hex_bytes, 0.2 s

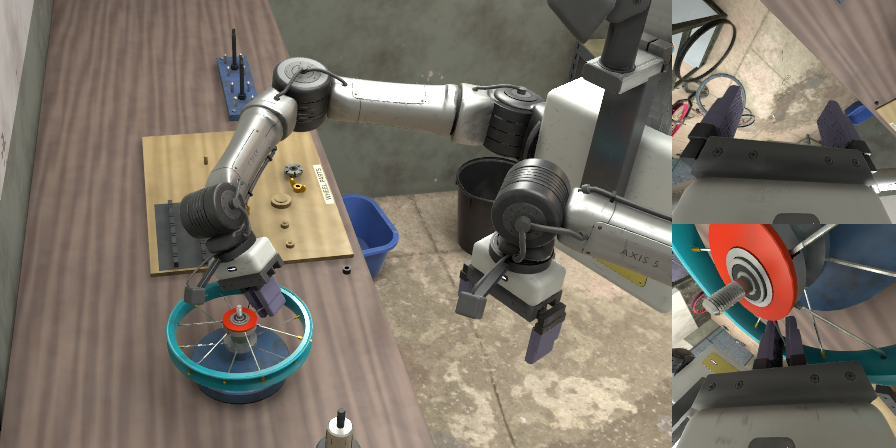R -61 897 998, 50 84 -21, -73 54 41, 8. L 230 690 748, 0 100 0, -64 0 77, 94. Base. Camera 1830, 3 60 80, 100 -5 0

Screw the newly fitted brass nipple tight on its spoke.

8037F28073687E0987E6F800800800800800800000800800800
